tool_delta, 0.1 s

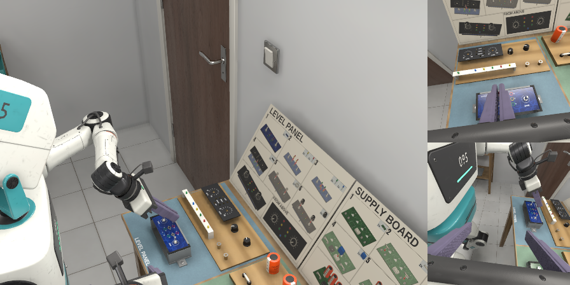R -226 877 705, -30 61 73, 93 0 38, 128. L -139 972 1012, 57 78 25, 41 -1 -91, 4. Camera 1056, -1 58 82, 100 2 0

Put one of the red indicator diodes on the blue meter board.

R500500500 L499500502500500500502
